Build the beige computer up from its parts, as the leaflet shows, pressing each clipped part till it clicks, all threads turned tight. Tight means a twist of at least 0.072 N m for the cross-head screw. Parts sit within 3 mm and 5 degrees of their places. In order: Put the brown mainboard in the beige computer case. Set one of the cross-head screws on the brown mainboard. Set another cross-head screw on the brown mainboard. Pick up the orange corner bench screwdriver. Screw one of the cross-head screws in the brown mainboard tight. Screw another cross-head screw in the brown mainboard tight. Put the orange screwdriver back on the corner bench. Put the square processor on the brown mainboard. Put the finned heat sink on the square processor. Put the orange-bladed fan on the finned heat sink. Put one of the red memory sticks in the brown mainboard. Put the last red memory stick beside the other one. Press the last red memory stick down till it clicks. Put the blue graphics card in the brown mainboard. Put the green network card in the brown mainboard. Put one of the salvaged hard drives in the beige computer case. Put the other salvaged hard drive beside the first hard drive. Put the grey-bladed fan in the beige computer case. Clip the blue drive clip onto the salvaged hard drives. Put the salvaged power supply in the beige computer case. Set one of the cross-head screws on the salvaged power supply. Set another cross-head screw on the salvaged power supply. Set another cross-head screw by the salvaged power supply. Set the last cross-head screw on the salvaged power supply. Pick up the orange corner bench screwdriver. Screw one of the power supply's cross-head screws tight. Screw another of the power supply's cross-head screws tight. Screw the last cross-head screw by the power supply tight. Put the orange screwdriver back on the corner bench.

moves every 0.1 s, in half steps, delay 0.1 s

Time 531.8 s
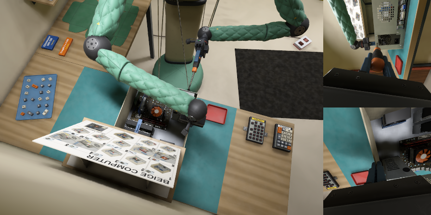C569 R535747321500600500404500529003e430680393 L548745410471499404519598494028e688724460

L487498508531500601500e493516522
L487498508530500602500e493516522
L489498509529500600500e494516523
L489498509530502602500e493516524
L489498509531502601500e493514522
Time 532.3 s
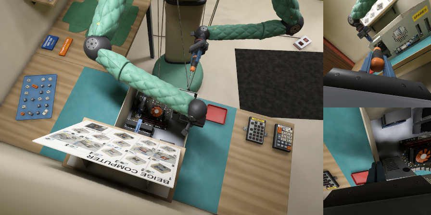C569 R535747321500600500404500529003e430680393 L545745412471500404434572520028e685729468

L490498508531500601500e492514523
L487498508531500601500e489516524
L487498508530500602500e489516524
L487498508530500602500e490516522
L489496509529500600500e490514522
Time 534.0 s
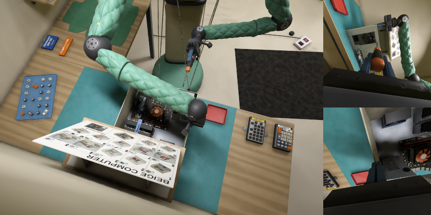C569 R535747321500600500404500529003e431680393 L539745411471500404464408511028e679738483

L496496492500500500500
L491494484501500498500
L491496484
L495498489
L496498492
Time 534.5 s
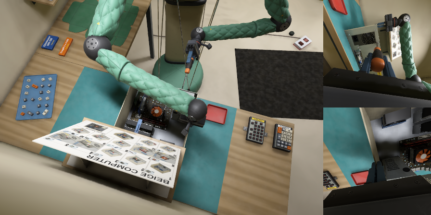C569 R535747321500600500404500529003e431680393 L538745408471501404463408511028e678739482

L496496492497500493500e499498477
L494498494487500455500e499494466
L497498493475502413500e503488453
L497498493466502390500e502484448
L497498493466500385500
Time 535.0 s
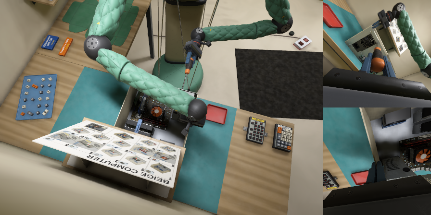C569 R535747321500600500404500529003e431680393 L538745407470501404430432521028e678738477

L494498494465500384500e499484448
L497498493465500387500e499484444
L497498493466502385500
L497498493466502385500e499482448
L496498492466500385500
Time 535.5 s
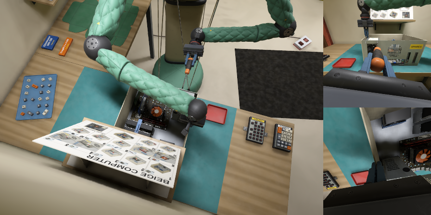C569 R535747321500600500404500529003e431680393 L538745407471501404410533527028e678735467

L496498492466500385500e497480445
L497498493465502384500e498478443
L497496493466502385500
L494496494465502384500e496478449
L494496494466500385500e492476444
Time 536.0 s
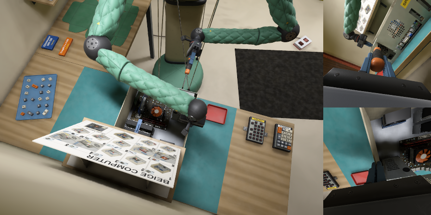C569 R535747321500600500404500529003e431681393 L538745407472500404485599505028e678731456

L494498494465502384500e492474444
L494498494465502384500e493476447
L494496494466502385500e493476447
L494496494466500385500e491474446
L494498494466502385500e490472447
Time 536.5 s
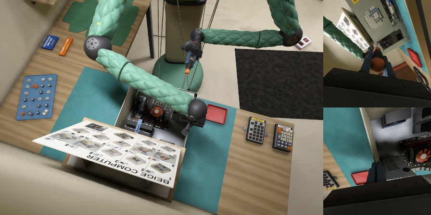C569 R535747321500600500404500529003e431680393 L538745407471500404576560477028e676726445

L494498494466502385500e490470447
L494498494465502387500e488470446
L494498494465502384500e486468442
L494498494466502385500e485468444
L494498494466500383500e483466443
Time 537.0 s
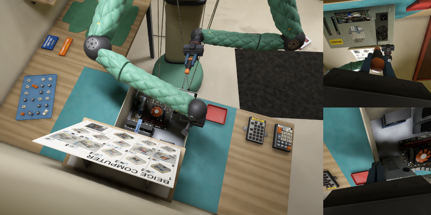C569 R535747321500600500404500529003e431680393 L538745407471500404587458474028e673720433

L494498494465502387500e480464443
L494498494466502393500e480464443
L497498493479502431500e488472461
hold
L494498494499500494500
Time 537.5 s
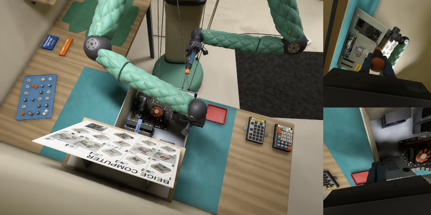C569 R535747321500600500404500529003e431680393 L538745407470500405528404491028e668714421

L494498494
hold
L496498495
L498498503503500509500
L499498509508500527500
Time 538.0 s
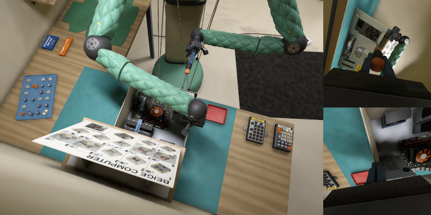C569 R535747321500600500404500529003e431680393 L538745407470500404528404491028e668714421

L499496512519500561500e515512527
L500496510530500595500e520518538
L500496507533500612500e523520545
L499498504532500613500e520520542
L501498503532500613500
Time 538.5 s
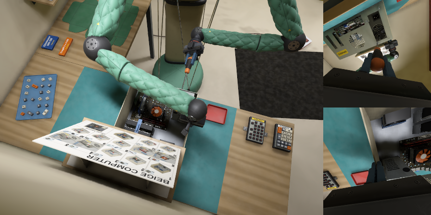C569 R535747321500600500404500529003e430680393 L538745408470500404583450474028e672718430

L501498503535500616500e515518542
L501496503533500612500
L499496502534498615500e509518537
L498498503534498615500
L498498503534500615500e508516534
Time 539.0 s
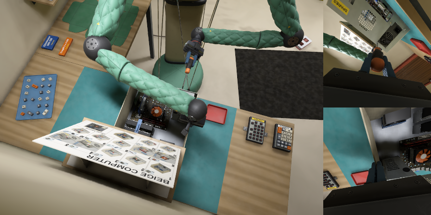C569 R535747321500600500404500529003e430680393 L538744408471500404581554476028e676724442

L499498504533500612500
L499498502533500612500e508512532
L498500503534500610500
L498500503532500609500e504510529
L499498504531500608500
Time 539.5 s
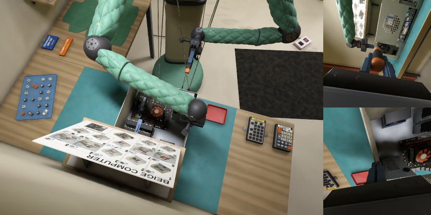C569 R535747321500600500404500529003e430680393 L538745408471501404494600502028e678729453

L499496502532500609500e504510529
L498500503532500609500e501512530
L498498503532500609500
L498498503534500610500e500512532
L498498503534500610500e501510527
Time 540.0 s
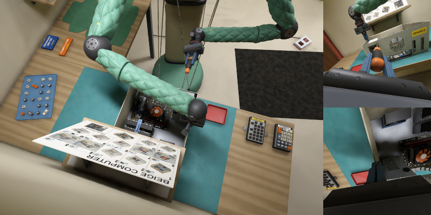C569 R535747321500600500404500529003e430680393 L538745408471501404415545526028e679733463

L498498503532500609500
L498498503531498608500e497512529
L498498503525500587500
L496496502514500548500
L498498503
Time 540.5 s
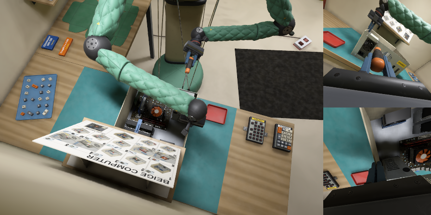C569 R535747321500600500404500529003e431680393 L538745408470501404414456526028e679736472

hold
L499498502
hold
L498496499
L498496496
L497498493
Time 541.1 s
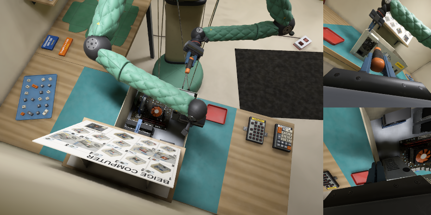C569 R535747321500600500404500529003e431680393 L538745408471501404415454526028e679736473

L496498492495500479500e496496478
L498498496481500436500e497490464
L498496496471500403500e497486454
L497498498468500391500
L497498498465500387500e496484449
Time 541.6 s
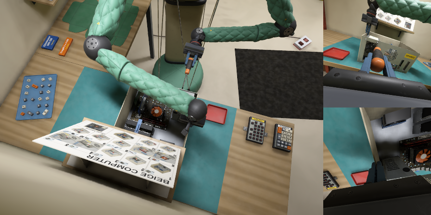C569 R535747321500600500404500529003e431680393 L538745407471501404404503529028e679734468

L498498496464500386500
L498496496466500385500e497482447
L498496496465500387500
L497496498466500390500e495482451
L497496498465500387500
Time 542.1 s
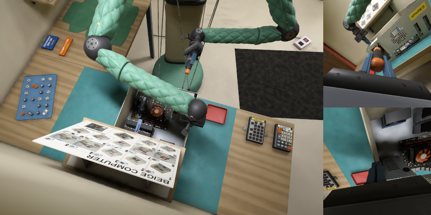C569 R535747321500600500404500529003e431680393 L538745407471501404456589514028e678731458

L497496498466500385500e493478447
L497496498465502387500
L497496498465500384500e491476446
L495498497464500386500
L495498497465500387500e490476447
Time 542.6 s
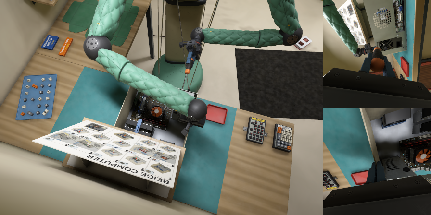C569 R535747321500600500404500529003e431680393 L538745407472500404553583485028e677726447

L495496497465500387500
L495496497467500388500e488474446
L495498497465500387500
L495498497465502387500e487470445
L495498497465502387500e484466441
